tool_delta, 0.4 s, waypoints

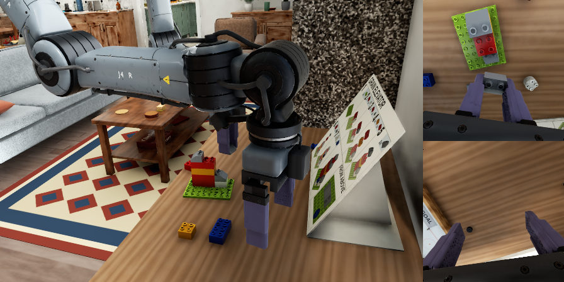R 71 308 407, 0 100 0, 50 0 86, 94. L 24 389 820, 0 100 0, 55 0 83, 31. Base. Camera 1266, -2 41 91, 100 5 0

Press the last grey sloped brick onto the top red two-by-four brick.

R500500500 L543480489500500453470 B500500500
